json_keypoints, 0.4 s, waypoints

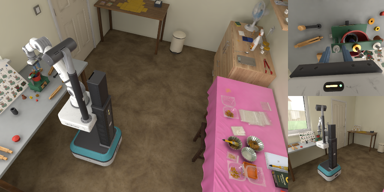R 607 -199 182, 0 0 -100, 0 100 0, 36. Base. Camera -667 831 1441, 12 -63 -77, -96 -27 7
{"arm": {"points": [607.1, -199.2, 301.9, 606.9, -227.3, 181.9, 607.0, -171.3, 181.9]}, "base": [0.0, 0.0, 0.000]}

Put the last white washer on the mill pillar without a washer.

{"arm": {"points": [604.8, -189.4, 341.9, 604.2, -217.9, 222.0, 604.3, -161.5, 221.8]}, "base": [-0.9, 0.0, 0.000]}
